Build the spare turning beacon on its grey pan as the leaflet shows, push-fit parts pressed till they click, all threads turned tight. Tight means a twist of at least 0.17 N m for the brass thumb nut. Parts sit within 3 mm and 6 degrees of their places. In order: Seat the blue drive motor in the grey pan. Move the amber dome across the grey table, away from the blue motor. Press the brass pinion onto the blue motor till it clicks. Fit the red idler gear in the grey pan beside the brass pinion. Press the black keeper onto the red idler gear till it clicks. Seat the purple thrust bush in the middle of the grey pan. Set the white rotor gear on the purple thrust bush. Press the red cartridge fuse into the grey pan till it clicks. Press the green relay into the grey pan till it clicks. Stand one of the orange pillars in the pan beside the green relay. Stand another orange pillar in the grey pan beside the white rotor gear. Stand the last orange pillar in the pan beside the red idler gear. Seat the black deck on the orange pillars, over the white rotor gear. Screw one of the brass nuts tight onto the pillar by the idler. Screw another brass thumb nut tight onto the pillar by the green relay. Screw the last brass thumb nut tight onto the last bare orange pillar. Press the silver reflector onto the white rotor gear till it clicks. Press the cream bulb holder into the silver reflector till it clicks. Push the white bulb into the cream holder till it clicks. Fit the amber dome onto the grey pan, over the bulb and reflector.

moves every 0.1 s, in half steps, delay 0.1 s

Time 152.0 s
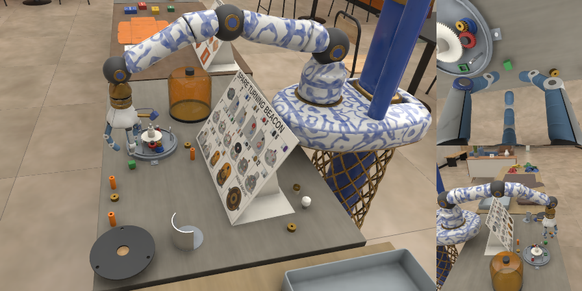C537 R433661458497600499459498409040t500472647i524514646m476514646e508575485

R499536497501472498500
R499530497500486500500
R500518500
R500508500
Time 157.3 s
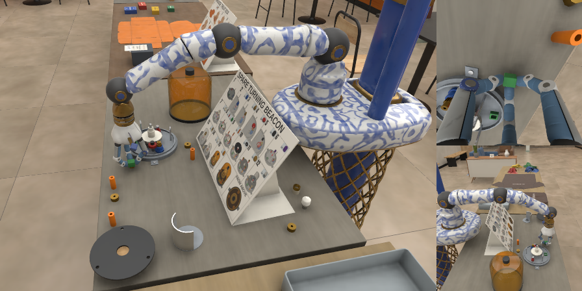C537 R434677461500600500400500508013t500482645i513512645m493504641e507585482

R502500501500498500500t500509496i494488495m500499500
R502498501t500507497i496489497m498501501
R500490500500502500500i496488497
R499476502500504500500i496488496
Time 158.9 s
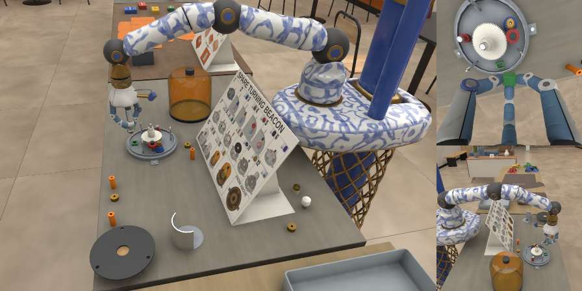C537 R431658482500600500449500414013t500482646i516510645m494503640e508573497

R498542523502464501500
R498542510500484500500
R499528504500494500500i490486493
R499516502
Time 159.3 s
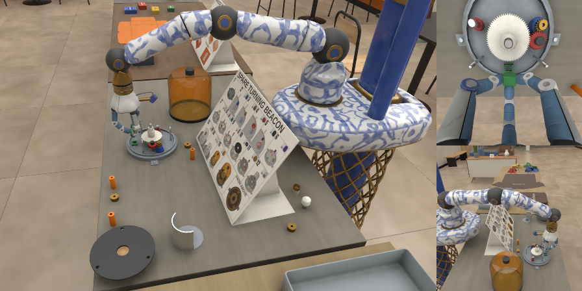C537 R430667487501600500470500405013t500482646i516510646m494503640e506580500

hold
hold
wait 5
R500502500
R500506500501500498500
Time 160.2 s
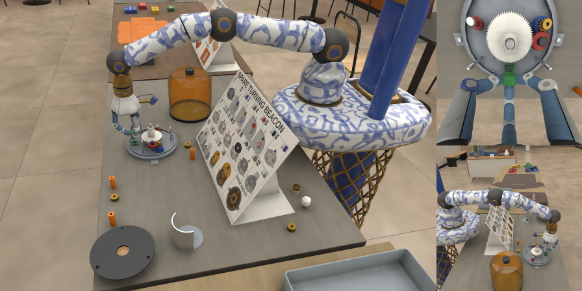C537 R430668487501600500470500405013t500482646i516510646m494503640e506580500

R502508501501500496500
R502508501501500496500
R500508500500500496500
R500508500500500494500
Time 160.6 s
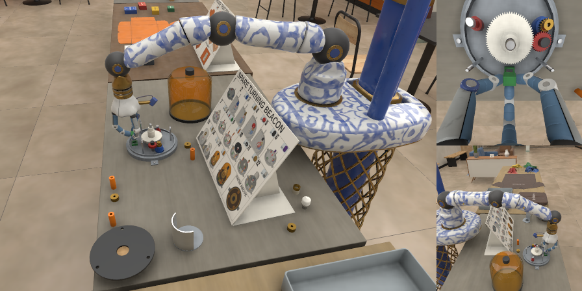C537 R430669487503600501470502405013t500482646i516510646m494503640e506583499

R500508500i490485493
R500508500
R500506500
R500506500
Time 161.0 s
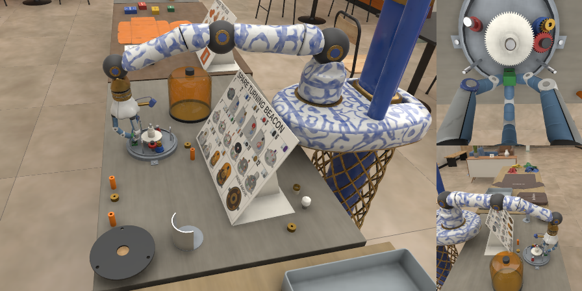C537 R430671487506600501470502405013t500482646i517509646m495503640e505589497

hold
R499502502
R499502502
R500504500
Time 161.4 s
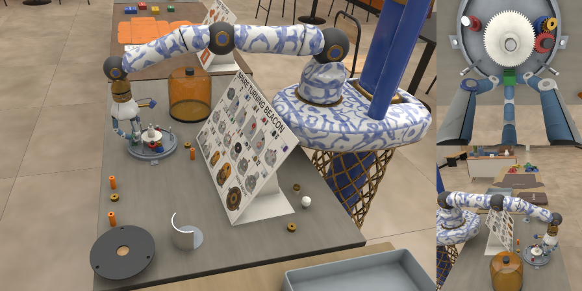C537 R430672487505600501470503405013t500482646i517509646m495503640e505590497

hold
R500506500
hold
R500500500
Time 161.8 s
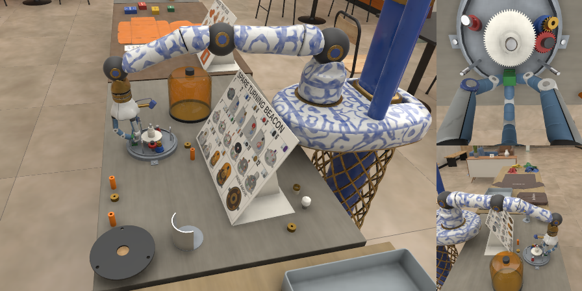C537 R430672487505600501470502405013t500482646i517509646m495503640e505590497

hold
hold
hold
hold
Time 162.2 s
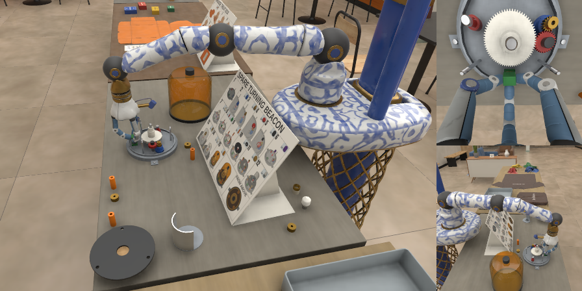C537 R430672487505600501470503405013t500482646i517509646m495503640e505590497

hold
R502500501
R502496501
R500494500
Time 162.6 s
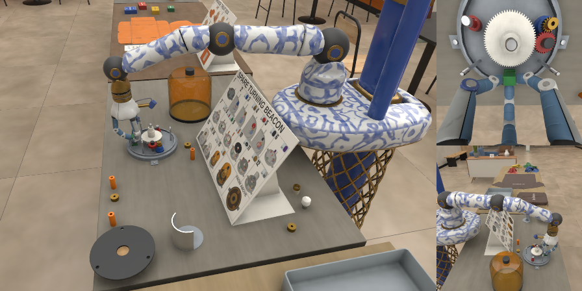C537 R430672487506600501470503405013t500482646i517509646m495503640e505590497

R498494499500504506500
R500496500498506510500
R502498501498504506500
hold
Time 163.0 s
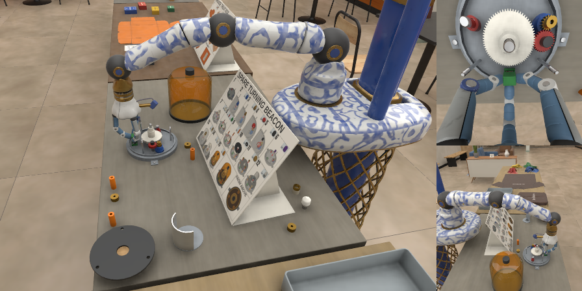C537 R430671487501600500467501406013t500482646i517509646m495503640e505584499

R500502500
R502502501
R500502500
R500504500
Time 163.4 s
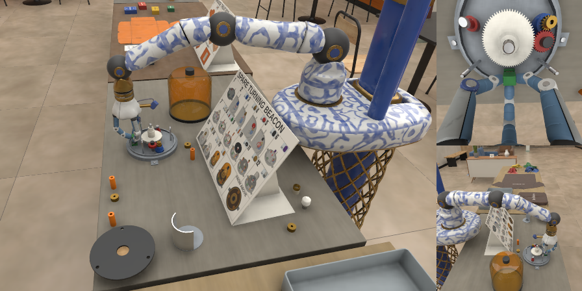C537 R430672487501600500467500406013t500482646i517509646m495503640e505583499

R500504500i489485491
hold
R500504500
R500506500
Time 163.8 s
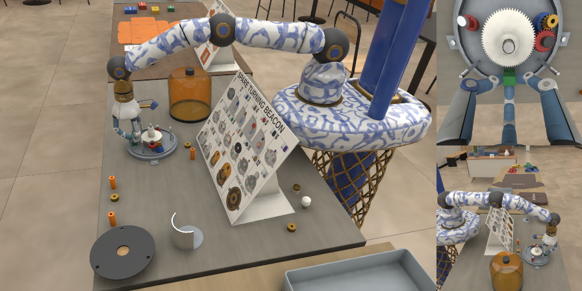C537 R430672487501600500467500406013t500482646i517509646m495503640e505584499

hold
R500500500
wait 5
Rt500509497i490488494
Rt500504499i496495498m501500500
Rt500500499i501500500m499500500
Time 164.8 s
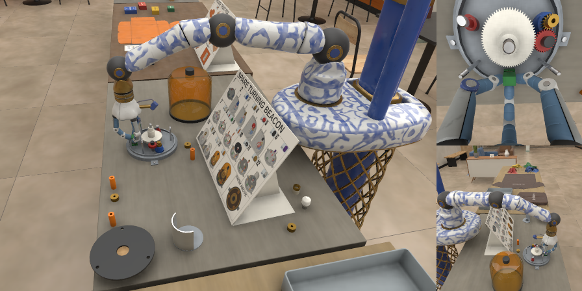C537 R430673487501600500467500406013t500481646i517509646m495503640e505584499

R500500500500498500500t500499500i501500500m499501500
Rt500498500i501500500m498501500
Rt500498500i502500500m497502501
Rt500497500i503501500m497502501
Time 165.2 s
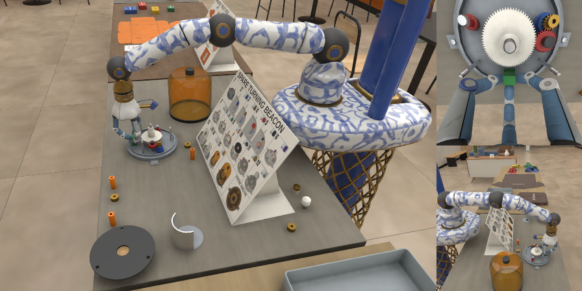C537 R430673487501600500468500405017t500479646i519511646m493504640e505584499

hold
R500494500t500498500m495503502
R502486501500502500500t500498500i500501500m491505503
R506476502i500501500m490506504
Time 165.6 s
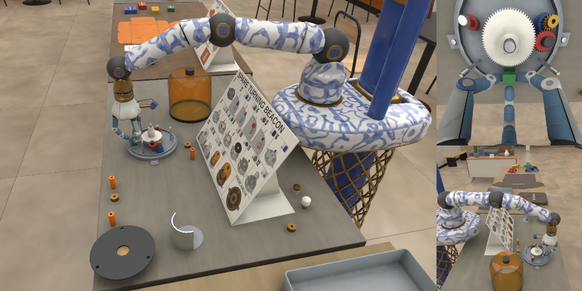C537 R430672487501600500468500405024t500476646i521511646m489506642e505584499

R508472501499502502500m492505504
R510478502m495503503
R512488502499500502500i501501501m497502502
R508496501
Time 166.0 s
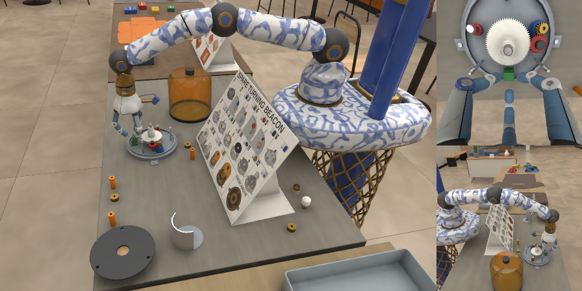C537 R432667487500600500466500406032t500475646i521512646m480512646e507577501

Rt500499500
Rm499500500
hold
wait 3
R502498501t500504501i495497500m504498500
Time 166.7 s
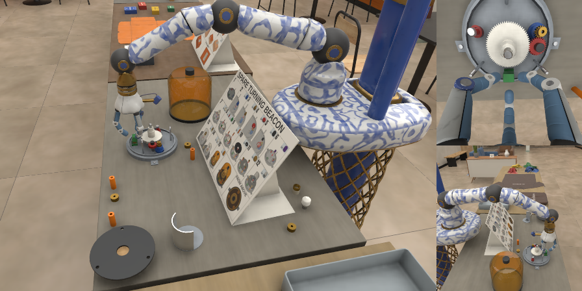C537 R433667487500600499467499406035t500474646i522513647m478512647e507574501

hold
R503500503t500505500i495497500m505497500
R503500503500498500500t500506500i495497500m505497500
Rt500506500i495497500m505497500
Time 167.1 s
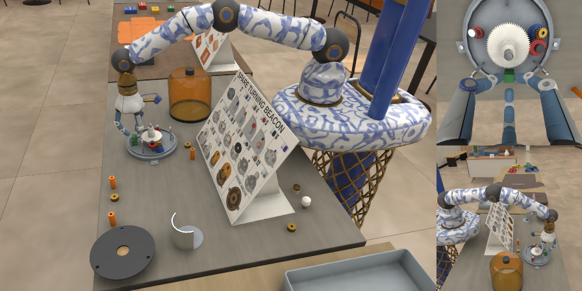C537 R433667488500600499467499406024t500479647i517510647m483510647e507574502

R504498501t500505500i495497500m505497500
R504500501t500506500i495497500m505497500
R502502501t500506500i495497500m505497500
R500504500t500506500i494497500m505497500
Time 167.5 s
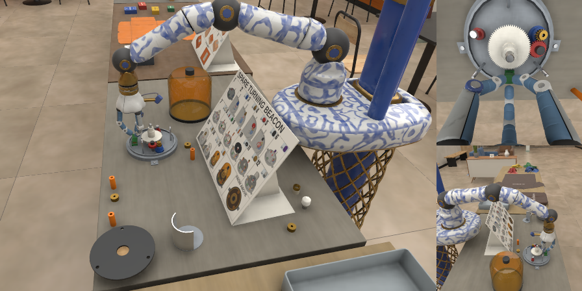C537 R434667488500600499467499405010t500487647i512507647m488507647e507573502

R500504500t500506499i494497499m505497499
R500504500t500506499i494496499m505497499
R500506500t500502499i496498498m503498499
Rt500504498i494496496m505497497
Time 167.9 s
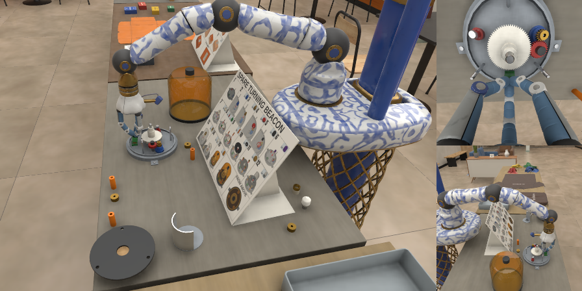C537 R434668488500600499467499405000t500492647i507504648m493504647e507574502

R498506499i494496496
R498508499m505497498
R498508499i494497497
R498510499
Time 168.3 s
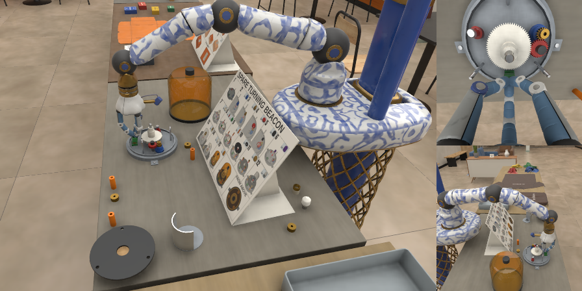C537 R433668488499600499467499405000t500492647i506503647m494503646e507574502

R498512499
hold
R500514500t500511494i485492491m513493492
R500516500t500519489i477487483m522488484
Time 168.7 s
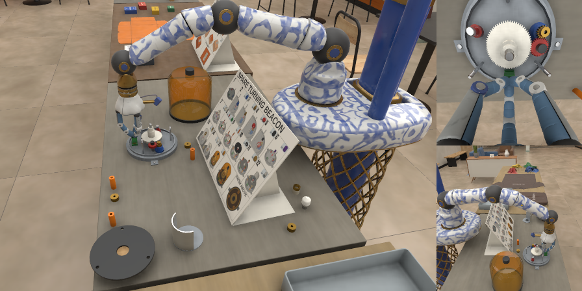C537 R433668487499600499467499405000t500492647i506503647m494503646e507575501

R502516501t500522486i473485478m526486479
R502518501
R502518501t500520487
R502520501
hold
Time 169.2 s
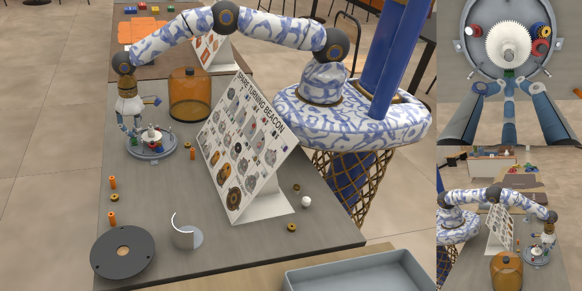C537 R433669487499600499467499405000t500494646i505504646m494503646e507576501

R502522501
R502524501
R502526501
hold
R500526500
R502524501i475484480
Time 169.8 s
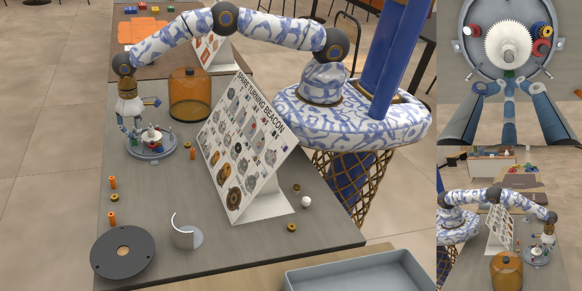C537 R433670487499600499467499405000t500495645i505504646m495503646e507576501

R502526501
R501528503501498498500
hold
hold
R502504501t500519488i475485480m524486481
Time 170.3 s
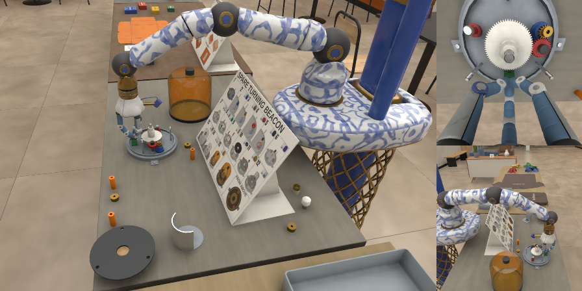C537 R433670487499600499468499405000t500495645i505504646m495503646e507577501

R504478501t500511492i484490487m516491487
R510450497500502500500t500495499i501499497m499500497
R522430493500506500500t500484501i513507501m487507501
R544434486500510500500t500485501i514508501m486508501
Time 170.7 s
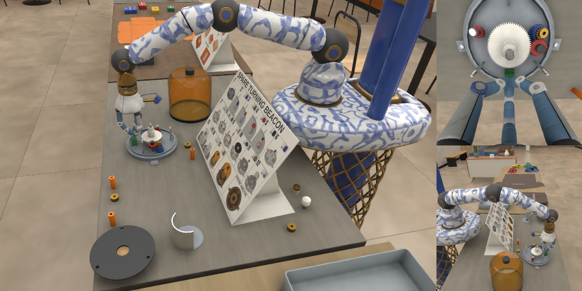C537 R434665487500600500467499405000t500492645i506503645m494503645e508572502

R566442482501514498500i512507502m489507502
R585456479501518498500
R593476475501520498500
R596494472501520498500
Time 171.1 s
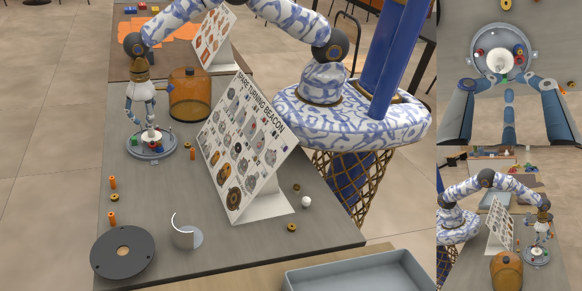C537 R447653484499600500458500409028t500478646i519511647m481511646e516552502

R599502471501520498500
R598508473500522496500
R597514475500522496500
R586526475501518498500
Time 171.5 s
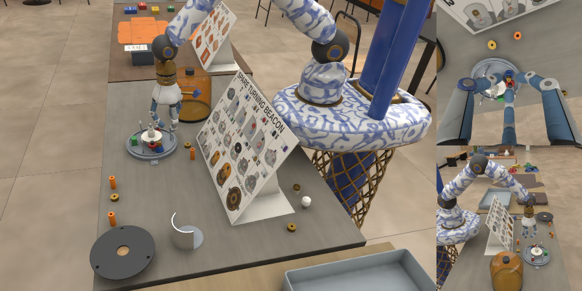C537 R467653477500600500445500417029t500478646i520511647m481511646e526538498

R574538479501514498500
R545542487501510498500
R524538494
R509526499
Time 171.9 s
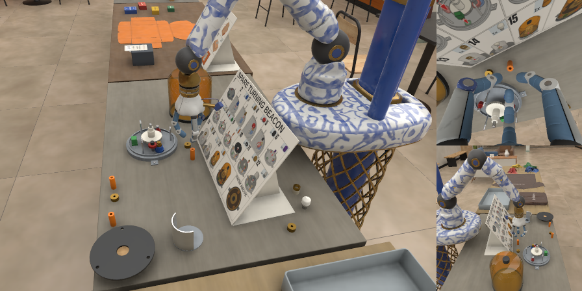C537 R483660473500600500436500423029t500478646i520511647m481511646e530535493

R502516501
R500506500500502500500
hold
hold
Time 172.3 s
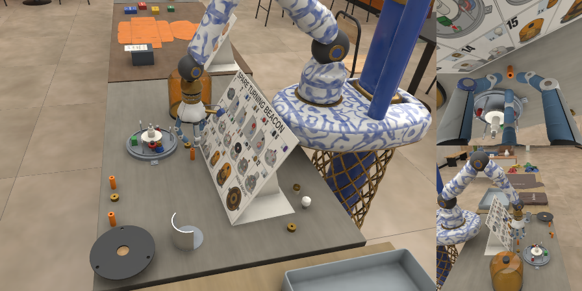C537 R484664473501600501435501424029t500478646i520511647m481511646e528537492

R500500500
hold
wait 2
R500508500
R501520498498498499500
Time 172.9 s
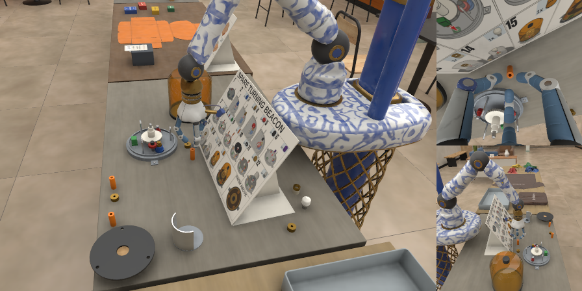C537 R484664473500600501435501424029t500478646i520511647m481511646e528537492

R501534498
R501544498499500502500
R499538497
R500526500
